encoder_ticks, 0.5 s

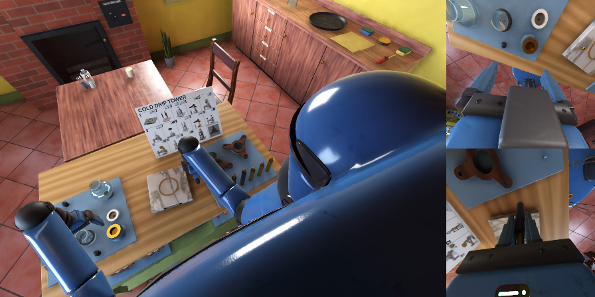R joints -2 6 96 0 -101 -68, 471 -203 160, 0 0 -100, -94 34 0, 21. L joints 4 12 99 0 -111 -4, 502 244 222, 0 0 -100, 0 -100 0, 94. Torso joints 831. Base. Head -40 56. Camera 86 -45 964, 42 -35 -83, -64 -77 0
2028,2111,3138,2050,895,1269,21,2093,2185,3171,2049,790,2004,94,831,0,0,2048,1594,2690

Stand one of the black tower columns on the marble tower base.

1949,2314,2874,2049,959,1133,0,2093,2184,3172,2049,789,2003,94,831,0,0,2048,1594,2690
